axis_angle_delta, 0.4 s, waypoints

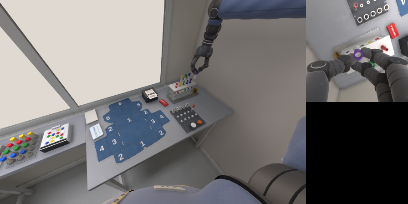R 791 -442 292, -1 8 -100, 16 98 7, 0, tips 0 -11 174, 15 15 178, -15 -3 174. Base. Camera 137 -19 668, 70 -10 -71, -14 -99 0

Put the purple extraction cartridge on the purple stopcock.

position: 6.9 -3.0 -0.1; rotation: 0.06 -0.01 -1.00 31.9; thumb: 0.0 2.5 -1.4; index: 0.0 -2.9 -1.4; middle: 0.0 -1.5 -0.9
